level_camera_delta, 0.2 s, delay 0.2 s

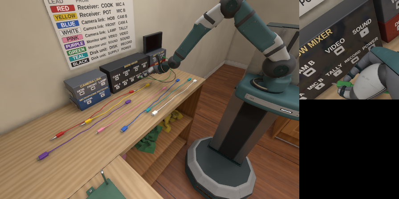R -53 457 834, -84 47 -28, -12 34 93, 2, tips 16 34 123, 16 58 125, 7 44 66. Base. Camera 540, 0 62 79, 100 0 0

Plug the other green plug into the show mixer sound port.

R524492531471526501498t500504500i500497499m500500500 B500500500
